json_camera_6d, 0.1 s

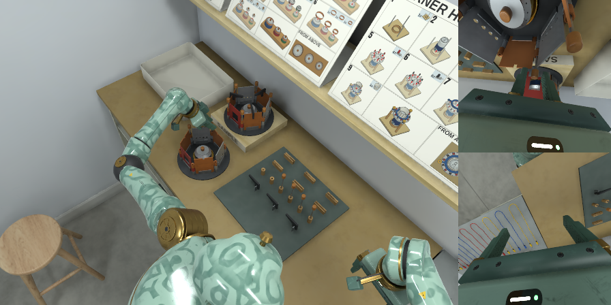R 325 316 812, 1 59 81, -44 -72 53, 110. L -70 -112 1384, 52 32 79, -37 -75 55, 30. Base. Camera 1169, -1 -59 -81
{"right": {"position": [0.325, 0.316, 0.812], "rotation": [-0.895, 0.364, -0.256, -0.445, -0.719, 0.533], "gripper": 0.110}, "left": {"position": [-0.070, -0.112, 1.384], "rotation": [-0.770, 0.579, 0.267, -0.374, -0.749, 0.547], "gripper": 0.030}, "base": [0.000, 0.000, 0.000]}

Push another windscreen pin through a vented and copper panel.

{"right": {"position": [0.325, 0.316, 0.812], "rotation": [-0.895, 0.364, -0.256, -0.445, -0.719, 0.533], "gripper": 0.110}, "left": {"position": [-0.069, -0.113, 1.383], "rotation": [-0.770, 0.579, 0.267, -0.374, -0.749, 0.547], "gripper": 0.030}, "base": [0.000, 0.000, 0.000]}
